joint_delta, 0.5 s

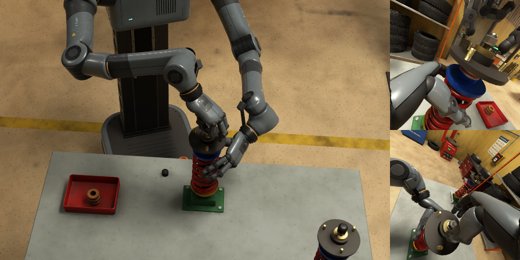R joints 74 30 -49 85 62 -74 24, 666 46 371, 0 0 -100, 78 63 0, 44, tips 17 17 124, 26 77 125, 6 77 125, -13 40 66. L joints 33 22 -13 80 81 -60 18, 663 42 232, -24 -85 -47, -96 28 -2, 96, tips 17 13 122, 29 -107 123, 6 -107 125, -13 -40 67. Torso joints 660. Base. Camera 1735 -347 1725, -61 20 -77, 27 96 3

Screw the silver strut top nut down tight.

R517472492465497507497500t500500500i500500500m500500499r500500500 L500500501499501500499500t500500500i500500500m500499499r500500500
